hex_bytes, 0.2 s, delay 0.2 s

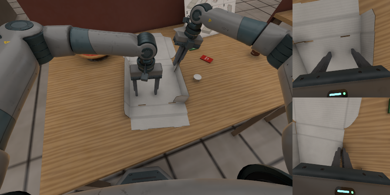R 169 502 595, -22 98 -2, 97 22 8, 8. L -1 529 407, 0 100 0, -100 0 -9, 83. Base. Head -6 54. Camera 544, 0 82 58, 100 0 0

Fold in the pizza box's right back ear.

8017FF7F47F57FA7F0C7B800800800800800800580800800800800800
